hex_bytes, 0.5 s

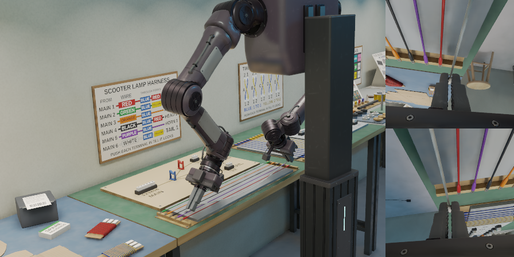R 367 607 1860, 44 73 52, -73 -5 68, 4. L -36 607 1417, -47 73 -49, 76 5 -65, 4. Base. Camera 1442, -1 24 97, 100 5 0

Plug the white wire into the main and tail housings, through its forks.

6C59B67476B1A25AE1FF479C6456878ECA05447FF4800800800
